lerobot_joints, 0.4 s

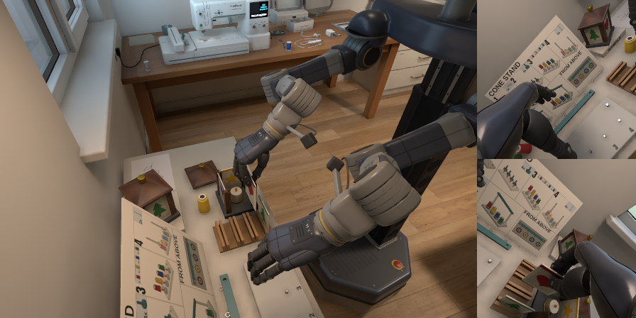R joints 4 77 -64 75 32 -94 62, 604 7 216, 5 -1 -100, 99 -12 5, 0, tips 15 40 124, 24 54 125, 6 54 125, -9 40 60, -21 39 54. L joints -11 72 43 66 -17 -98 -48, 652 242 230, 0 0 -100, -92 40 0, 96, tips 15 12 123, 21 -106 124, 4 -106 125, -12 -107 122, -28 -104 102. Torso joints 520. Camera 834 446 728, -31 -68 -67, -90 43 -2
{"right_j1.pos": 4.4, "right_j2.pos": 77.4, "right_j3.pos": -64.2, "right_j4.pos": 74.8, "right_j5.pos": 32.0, "right_j6.pos": -94.2, "right_j7.pos": 62.4, "right_grip.pos": 0, "right_thumb_x.pos": 14.7, "right_thumb_y.pos": 40.2, "right_thumb_z.pos": 124.3, "right_index_x.pos": 23.9, "right_index_y.pos": 53.6, "right_index_z.pos": 125.5, "right_middle_x.pos": 5.6, "right_middle_y.pos": 53.7, "right_middle_z.pos": 125.1, "right_ring_x.pos": -9.4, "right_ring_y.pos": 40.0, "right_ring_z.pos": 59.6, "right_little_x.pos": -20.8, "right_little_y.pos": 39.1, "right_little_z.pos": 53.9, "left_j1.pos": -10.9, "left_j2.pos": 72.1, "left_j3.pos": 42.7, "left_j4.pos": 65.9, "left_j5.pos": -17.3, "left_j6.pos": -97.9, "left_j7.pos": -47.9, "left_grip.pos": 100, "left_thumb_x.pos": 15.1, "left_thumb_y.pos": 12.0, "left_thumb_z.pos": 123.1, "left_index_x.pos": 21.1, "left_index_y.pos": -105.7, "left_index_z.pos": 124.2, "left_middle_x.pos": 4.0, "left_middle_y.pos": -106.2, "left_middle_z.pos": 125.3, "left_ring_x.pos": -12.5, "left_ring_y.pos": -106.9, "left_ring_z.pos": 121.5, "left_little_x.pos": -28.1, "left_little_y.pos": -104.4, "left_little_z.pos": 102.2, "t1.pos": 520.2}

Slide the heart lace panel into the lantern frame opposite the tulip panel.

{"right_j1.pos": 17.8, "right_j2.pos": 74.3, "right_j3.pos": -62.1, "right_j4.pos": 91.3, "right_j5.pos": 34.4, "right_j6.pos": -99.9, "right_j7.pos": 59.0, "right_grip.pos": 0, "right_thumb_x.pos": 16.2, "right_thumb_y.pos": 51.6, "right_thumb_z.pos": 120.3, "right_index_x.pos": 22.6, "right_index_y.pos": 47.7, "right_index_z.pos": 123.3, "right_middle_x.pos": 5.8, "right_middle_y.pos": 49.1, "right_middle_z.pos": 123.0, "right_ring_x.pos": -9.9, "right_ring_y.pos": 40.5, "right_ring_z.pos": 57.8, "right_little_x.pos": -21.0, "right_little_y.pos": 40.5, "right_little_z.pos": 51.8, "left_j1.pos": -10.9, "left_j2.pos": 72.0, "left_j3.pos": 42.7, "left_j4.pos": 65.9, "left_j5.pos": -17.2, "left_j6.pos": -97.9, "left_j7.pos": -48.0, "left_grip.pos": 100, "left_thumb_x.pos": 15.1, "left_thumb_y.pos": 12.0, "left_thumb_z.pos": 123.1, "left_index_x.pos": 21.1, "left_index_y.pos": -105.7, "left_index_z.pos": 124.2, "left_middle_x.pos": 4.0, "left_middle_y.pos": -106.2, "left_middle_z.pos": 125.3, "left_ring_x.pos": -12.5, "left_ring_y.pos": -106.9, "left_ring_z.pos": 121.5, "left_little_x.pos": -28.1, "left_little_y.pos": -104.4, "left_little_z.pos": 102.2, "t1.pos": 521.5}
